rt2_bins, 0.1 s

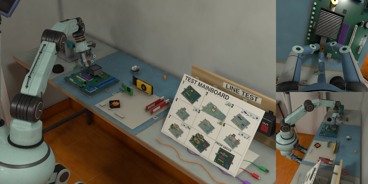R 524 275 47, 0 -37 -93, -97 23 -9, 18, tips 0 -16 144, 17 9 147, -15 7 145. Base. Camera -658 -1385 1148, 58 61 -54, 72 -69 0

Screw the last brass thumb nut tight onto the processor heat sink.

0 128 128 127 131 143 167 223 128 128 128 128 128 128 128 128 128 128 128 128
